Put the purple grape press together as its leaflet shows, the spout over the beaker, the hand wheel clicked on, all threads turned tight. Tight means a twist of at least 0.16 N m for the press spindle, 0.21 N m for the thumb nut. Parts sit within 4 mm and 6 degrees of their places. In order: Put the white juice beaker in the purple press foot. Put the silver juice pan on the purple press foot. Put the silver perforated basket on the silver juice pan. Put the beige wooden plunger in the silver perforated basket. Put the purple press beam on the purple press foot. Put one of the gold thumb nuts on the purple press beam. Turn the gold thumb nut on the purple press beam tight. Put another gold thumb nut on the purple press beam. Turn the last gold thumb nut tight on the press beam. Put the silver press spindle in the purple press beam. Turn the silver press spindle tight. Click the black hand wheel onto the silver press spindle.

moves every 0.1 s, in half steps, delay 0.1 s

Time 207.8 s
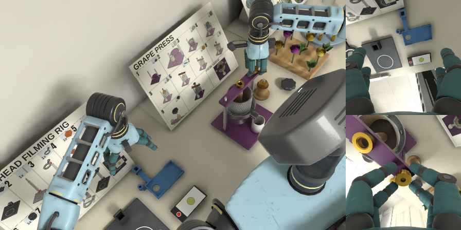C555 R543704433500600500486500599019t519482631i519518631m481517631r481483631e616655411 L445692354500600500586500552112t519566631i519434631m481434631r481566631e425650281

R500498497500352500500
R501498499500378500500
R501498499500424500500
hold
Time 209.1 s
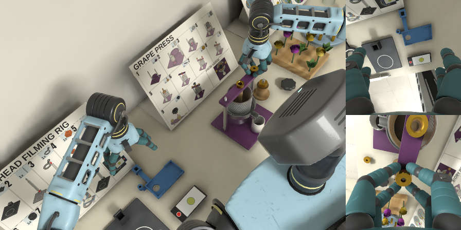C555 R543704433500600500415500552004t519490631i519510631m481509632r481490631e616656411 L445692354500600500586500552112t519566631i519434631m481434631r481566631e425650281

R501498499500548500500t500505500i500495500r500505500
R501498499500594500500i500495500m500496499r500505500e497492500
R501498499500626500500t500504499i500495498m500492497r500505498
R501500499500642500500t499507496i500490495m500486493r500510495
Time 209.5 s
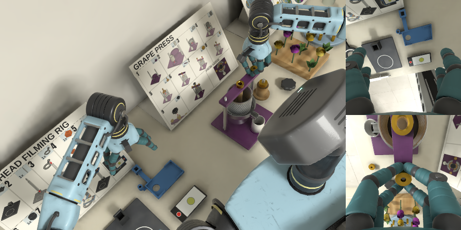C555 R543703433500600500436500577000t519493632i519507632m481508632r481493632e616655411 L445692354500600500586500552112t519566631i519434631m481434631r481566631e425650281

R501500499500646500500t499511494i500484491m500481490r500515491
R500498497500648500500r500515491e499492499
R501498496500648500500m500482491r500515492
R503498497500648500500t500510495
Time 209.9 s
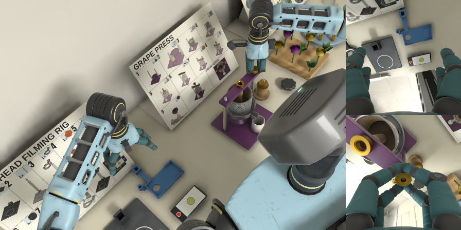C555 R543704433500600499514501599000t519495631i519506630m481506631r481495630e616655411 L445692354500600500586500552112t519566631i519434631m481434631r481566631e425650281

R501498499500648500500
R501498499500648500500e499490499
R500498497501648499500
R500498497501648499500
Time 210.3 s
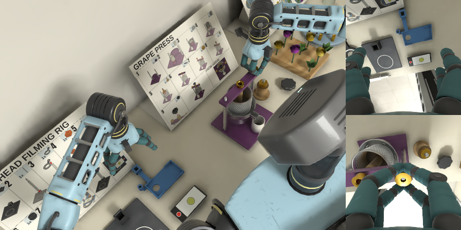C555 R543704433500600499584501554000t519495631i519506630m481506631r481494630e616654410 L445692354500600500586500552112t519566631i519434631m481434631r481566631e425650281

R500498497501648499500
R501496499501648501500
R501496499501648501500e499490499
R501498499500648500500
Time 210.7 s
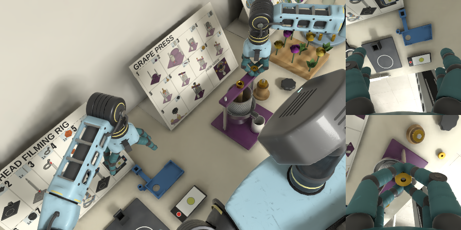C555 R543704433500600500596500472000t519495631i519506630m481506632r481495630e616653410 L446692354500600500586500552112t519566631i519434631m481434631r481566631e425650281

R501498499500648500500
R501498499500648500500
R501496499500648500500
R501496499500648500500e496488499
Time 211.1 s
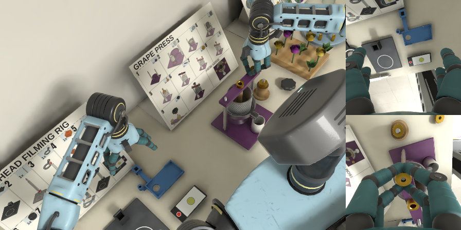C555 R543704433500600500541501409000t519495631i519506630m481506632r481494630e616651410 L445692354500600500586500552112t519566631i519434631m481434631r481566631e425650281

R501496499500650500500
R501496499500650500500
R501498499500648500500
R501496499500648500500
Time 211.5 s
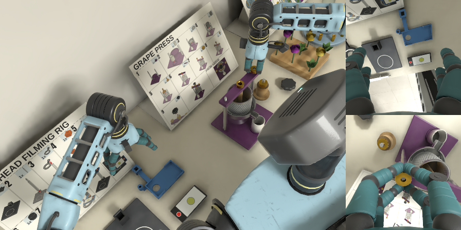C555 R543704433500600501457500410000t519495631i519506630m481506632r481495630e616650410 L445692354500600500586500552112t519566631i519434631m481434631r481566631e425650281

R501496499500648500500e496488499
R501496499500640500500
R503496497500600500500
R503496497500554500500
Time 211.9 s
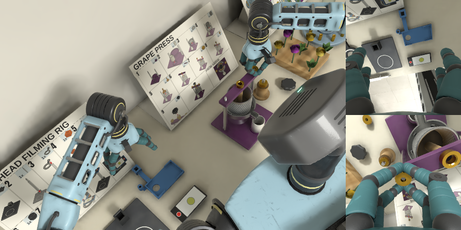C555 R543704433501600500403501476000t519495631i519506630m481506632r481495630e616648409 L445692354500600500586500552112t519566631i519434631m481434631r481566631e425650281

hold
Rt499507497i500490495m500487493r500510495
R501496499500502500500
hold
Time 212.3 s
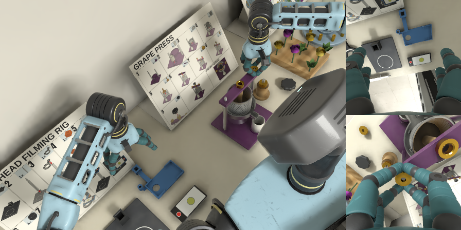C555 R543704433501600500401501485000t519494631i519506631m481506632r481494630e616648409 L445692354500600500586500552112t519566631i519434631m481434631r481566631e425650281

Rt500507497
Rt500505497i500491496m500489494r500509496
R500496497500498500500t500499499i500499498m500497497r500501498
Rt500491500i500508500m500507499r500492500
R503498497500500500500t500489501i500511501m500511500r500489501
R503498497500476500500i500511501r500490501
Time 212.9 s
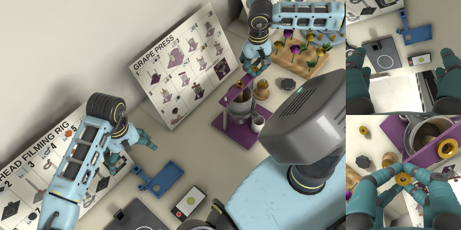C555 R543704433501600500401501485000t519491630i519508630m481507631r481492630e615648409 L445692354500600500586500552112t519566631i519434631m481434631r481566631e425650281

R503500497500430500500
R501500499500388500500i500502500
R501500499500366500500r500499500e499506501
R501500499500358500500
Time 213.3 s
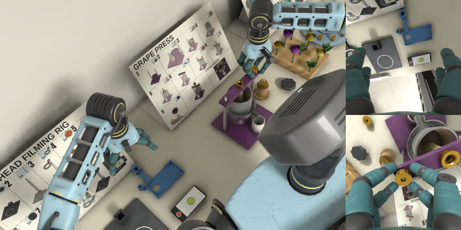C555 R543703433501600500411501455019t519483631i519518631m481517631r481483631e616649409 L445692354500600500586500552112t519566631i519434631m481434631r481566631e425650281

R501498499500354500500
R501498499500354500500
R501498499500354500500e499504501
R501500499500354500500
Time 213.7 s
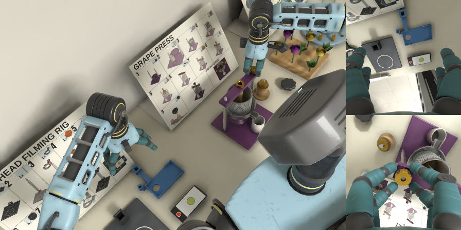C555 R543703433500600500474500404018t519483631i519517631m481517631r481483631e616650410 L445692354500600500586500552112t519566631i519434631m481434631r481566631e425650281

R501500499500354500500
R501500499500352500500
R501498499500352500500
R503498497500354500500e499504501
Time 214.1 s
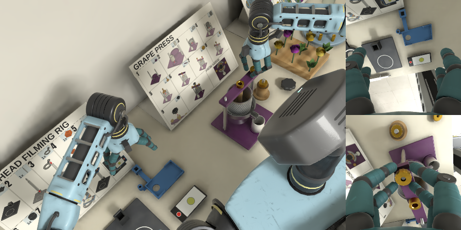C555 R543704433500600500555500417018t519483631i519517631m481517631r481483631e616651410 L445692354500600500586500552112t519566631i519434631m481434631r481566631e425650281

R501498499500354500500
R500500497500354500500
R500500497500354500500
R501500499499354501500e499506501
